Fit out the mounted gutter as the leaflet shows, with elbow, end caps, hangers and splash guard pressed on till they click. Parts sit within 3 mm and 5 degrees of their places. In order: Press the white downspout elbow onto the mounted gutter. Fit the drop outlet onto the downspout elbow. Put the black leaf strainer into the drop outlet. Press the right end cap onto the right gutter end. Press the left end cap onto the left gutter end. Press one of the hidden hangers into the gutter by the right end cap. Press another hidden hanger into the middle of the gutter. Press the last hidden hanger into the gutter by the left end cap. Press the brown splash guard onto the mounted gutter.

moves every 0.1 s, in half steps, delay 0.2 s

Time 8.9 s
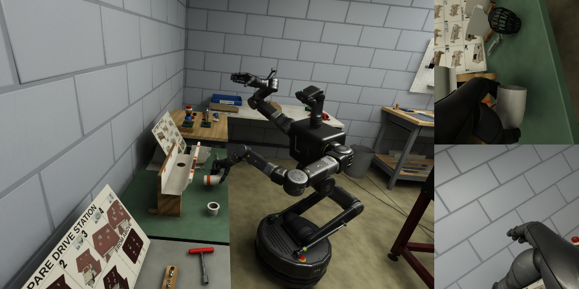C523 R538552610422516439438465571096t515488623i521606624m504606625r487607622l472604602e582597685 L516676530463582457555482419049t515486624i523423625m506419625r490457556l478458550e603639479

L495494442512548495500
L495500448516548500500
L496508459516548506500t499483497i501504500
L498512466518548510500
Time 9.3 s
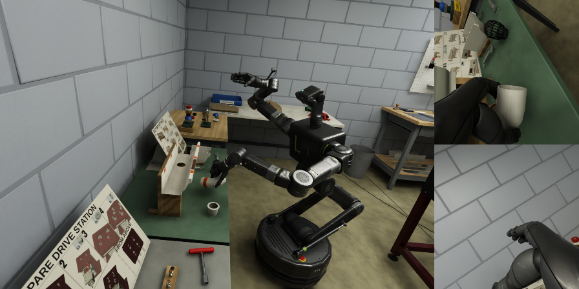C523 R538552610422516439438465571096t515488623i521606624m504606625r487607622l472604602e582597685 L514673519460587473527483405049t515486624i523423625m506419625r490457556l478458550e605637474

L500518473516546512500
L499520477514544515500
L499516486511534512500
L499510492508524509500
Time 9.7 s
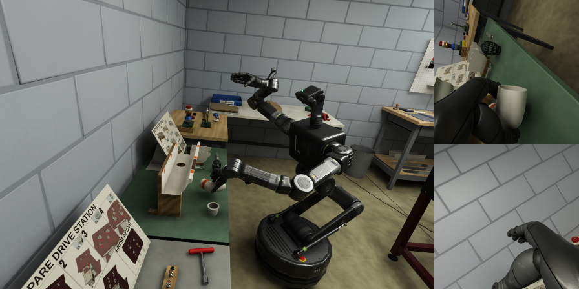C523 R538552610422516439438465571096t515488623i521606624m504606625r487607622l472604602e582597685 L513677512449586502491497400049t514486624i523424625m506419625r490457556l478458550e607642474

hold
Lt502482498
hold
hold
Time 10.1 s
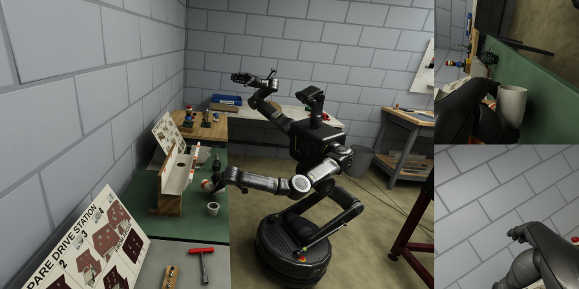C523 R538552610422516439438465571096t515488623i521606624m504606625r487607622l472604602e582597685 L512679511446583514477501403049t514486624i523424625m506419625r490457556l478458550e605644477

L503504497502500501500
L503512497503500500500
L504526495506498500500
L503530497507498501500
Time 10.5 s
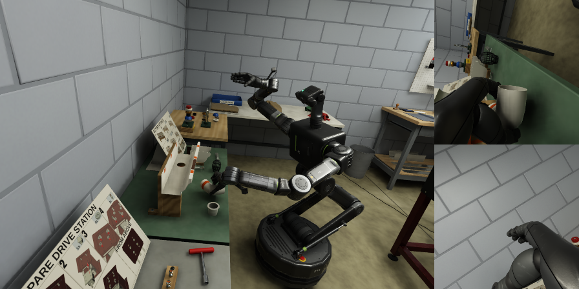C523 R538552610422516439438465571096t515488623i521606624m504606625r487607622l472604602e582597685 L512680511445583514477501403049t515486624i523424625m506419625r490457556l478458550e606644477

L503528497506498502500
L503520500
L503512500
L503506500
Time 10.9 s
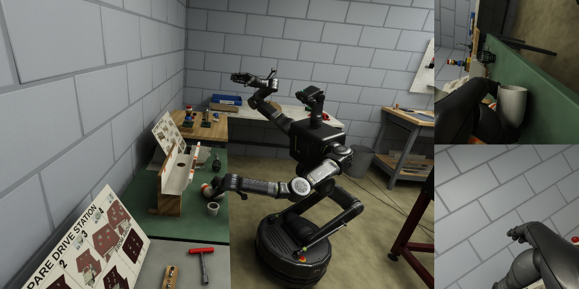C523 R538552610422516439438465571096t515488623i521606624m504606625r487607622l472604602e582597685 L512686511445582517478505403049t515486624i523424625m506419625r490457556l478458550e606648478

L503502500
hold
hold
Lt501491499i500502500m500505499
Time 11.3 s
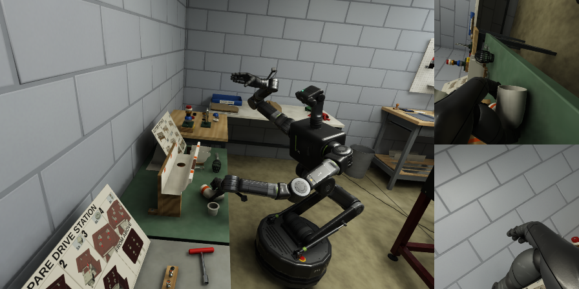C523 R538552610422516439438465571096t515488623i521606624m504606625r487607622l472604602e582597685 L512687511445582517478505403049t515486624i523424625m507419625r490457556l478458550e607649478

Lt501500500i500501500m500501500
Lt500501500i500499500m500499500
Lt500501500i500498500m500498500
Lt500501500i500497500m500498500
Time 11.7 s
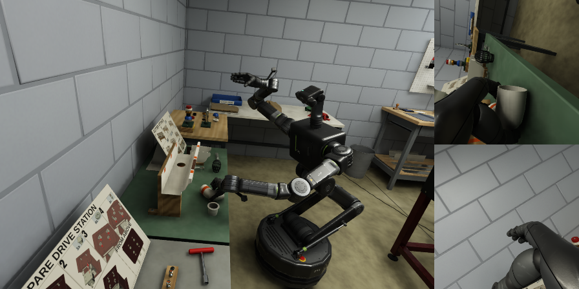C523 R538552610422516439438465571096t515488623i521606624m504606625r487607622l472604602e582597685 L512688511445582517478505403051t514488624i523424625m507419625r490457556l478458550e607649478

Lt501502500i500497500m500497500
Lt501508500i500489500m499491500r500500503l500501503
Lr500501504
Lm500496500r500502507l501502506
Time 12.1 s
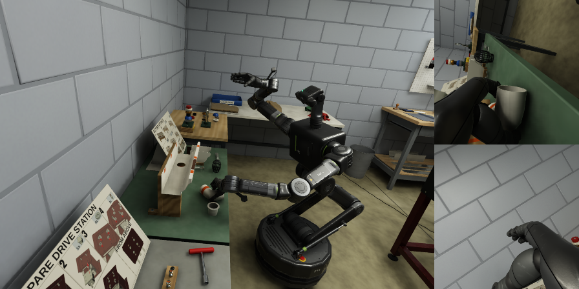C523 R538552610422516439438465571096t515488623i521606624m504606625r487607622l472604602e582597685 L512688511445582517478505403056t515489624i523420625m507416625r490457556l478458551e607649478

Lt500502500l501501503
L501492498i501499500r500500504
L501486498m500501500r500500502l500500502
L501470498r500500502e498484493
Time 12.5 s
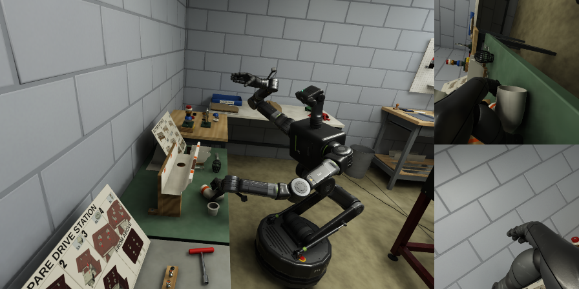C523 R538552610422516439438465571096t515488623i521606624m504606625r487607622l472604602e582597685 L512688511445582517478505403071t515496624i523411625m507410625r490459563l478460556e607649478

L503454497r500500502e496476489
L502438494502500501500t500498500i500502500m500501500r500501502l501501502e496470489
L504426495503500500500t500493500i499505500m500504500r500501500l501500501
L524434500504502498500t500498500i500502500m500501500r500500501l501500501
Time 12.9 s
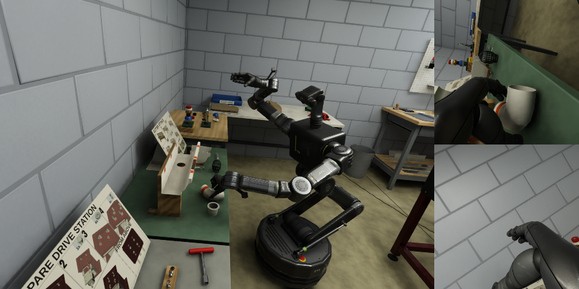C523 R538552610422516439438465571096t515488623i521606624m504606625r487607622l472604602e582597685 L512681510445582517478505403071t515496625i524411625m507410625r490459565l478460558e606646477

L561460509507504498500t500501500i500499500l500500501
L592488517t500503500
L604500527500500500500
L592502535497498500500e563522449
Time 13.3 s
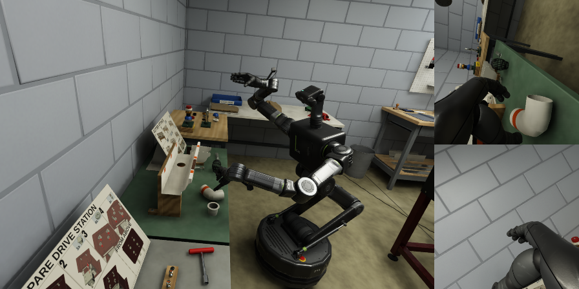C523 R538552610422516439438465571096t515488623i521606624m504606625r487607622l472604602e582597685 L520670512446581520477508403067t515494625i524413625m507412625r490460566l479461559e610644471

L570504538496498502500
L543504527
L521502513
hold
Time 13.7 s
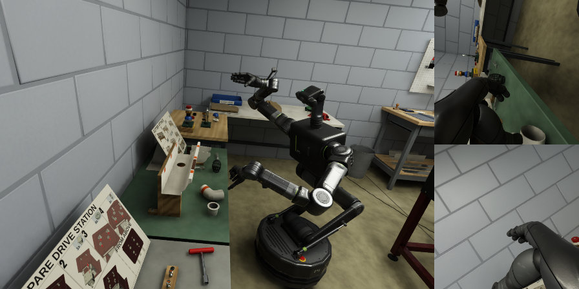C523 R538552610422516439438465571096t515488623i521606624m504606625r487607622l472604602e582597685 L537671518444581517478506403068t515495625i524412625m507412625r490459566l478461560e623649460

hold
L501498498500500500500
hold
R506490500 L501490498
R507478501e494490495 L501476498e501494514
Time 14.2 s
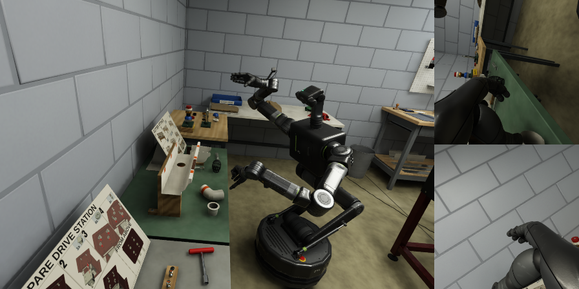C523 R538552610422516439438465571096t515488623i521606624m504606625r487607622l472604602e582597685 L538672519445581517478506403068t515495625i524412625m507412625r490459566l478461560e625650459

R510466501500500503500e495480496 L503464500499500502500e504486522
R510456501e500468497 L504454501e506472527
R507450501e501462496 L504452501e504466525
R503442500e499456492 L501442498e502460525
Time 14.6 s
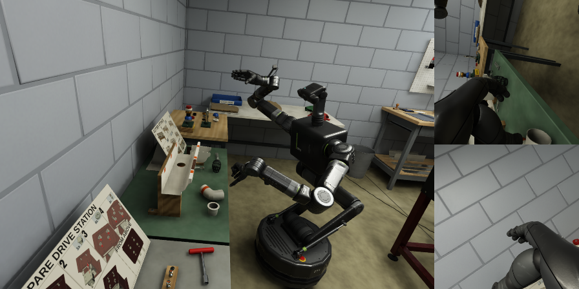C523 R539547610422515439439465570096t515488623i521606624m504606625r487607622l472604602e581595685 L538666519444581517478505403068t515495625i524412625m507412625r490459566l478461560e625648462

R501448498e502458494 L501450498e504460522
R503452497e504458495 L500452500e504458520
R501458498e506462500 L502458501e505460518
R503456500e506462500 L503456500e507460517
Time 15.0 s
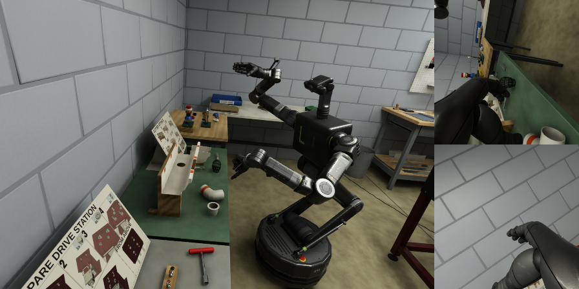C523 R540536611422515439439465570096t515488623i521606624m504606625r487607622l472604602e582586683 L538655519444581517478505403068t515495625i524412625m507412625r490459566l478461560e626640467

R503458500e506462500 L503458500e507460517
R503456497e506460500 L501458498e505458515
R501460496e504462498 L501460498e505460515
R503460497e506464500 L501460498e505460515
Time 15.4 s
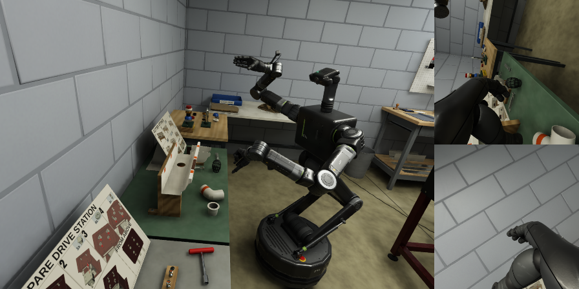C523 R540527611422515439439465570096t515488623i521606624m504606625r487607622l472604602e583578683 L538647519444581517478505403068t515495625i524412625m507412625r490459566l478461560e627631470

R501458498e504462498 L501458498e505460515
R501458498e506462500 L501458498e504458514
R501458498e504462498 L503460500e504460514
R501458498e503462497 L503460500e504460514
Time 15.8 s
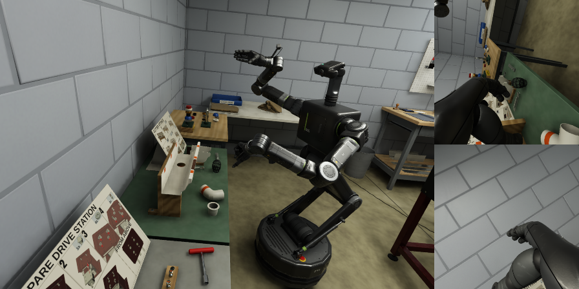C523 R539518610422515439439465570096t515488623i521606624m504606625r487607622l472604602e584570683 L538638519444581517478505403068t515495625i524412625m507412625r490459566l478461560e627623473

R501456498e503460497 L501456498e504458514
R501456498e503460497 L501458498e501460514
R503458497e501462496 L503458500e501462514
R503460497e498464496 L503460500e502462513
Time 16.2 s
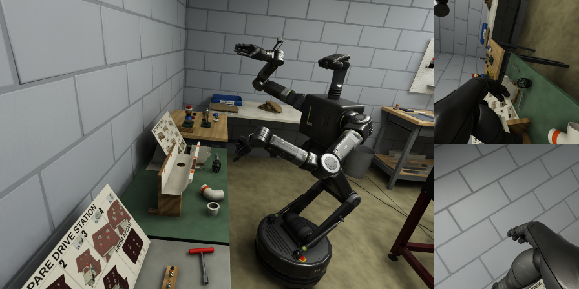C523 R539510610422515439439465571096t515488623i521606624m504606625r487607622l472604602e585562683 L538630519444581517478505403068t515495625i524412625m507412625r490459566l478461560e628614476

R500462497e498464496 L501460498e502462513
R501462498500500500500e500466497 L501464498e501464514
R501472498e500472500 L503474500501500498500e502472513
R503484497e498486499 L504486498e501486511
